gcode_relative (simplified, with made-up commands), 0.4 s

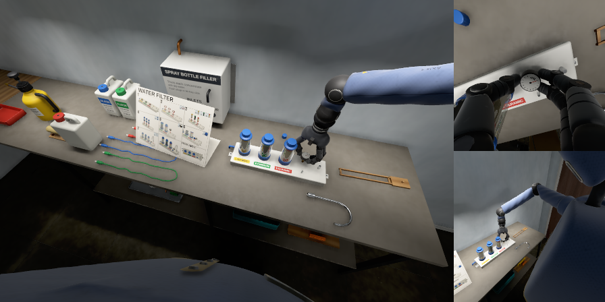R 746 -183 87, 0 0 -100, -43 -90 0, 30, tips 0 -27 176, 15 26 178, -15 26 178. Base. Camera 130 15 827, 58 17 -80, 28 -96 0

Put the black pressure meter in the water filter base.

G91 G1 X0.8 Y-0.2 Z-7.6 A-0.6 B-1.2 C0.0 S15.5
M100 (thumb) 0.0 0.6 -1.0
